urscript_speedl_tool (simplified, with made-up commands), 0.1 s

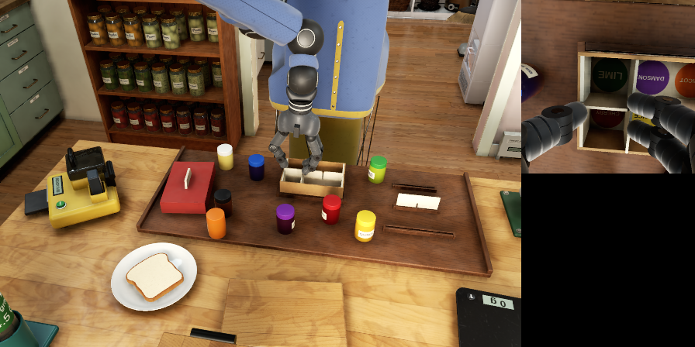R 75 765 1005, -5 100 2, 98 5 -20, 38, tips 0 -32 177, 15 28 176, -15 30 178. Base. Camera 1714, -2 62 78, 100 3 0

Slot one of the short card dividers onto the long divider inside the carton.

speedl(in_tool([0.003, -0.001, -0.003, 0.00, 0.00, 0.00]), a=5)
rq_move(185)
set_thumb([0.000, 0.000, 0.000])
set_index([0.000, 0.014, 0.009])
set_middle([0.000, 0.000, 0.000])
set_base([0.000, 0.000, 0.00])
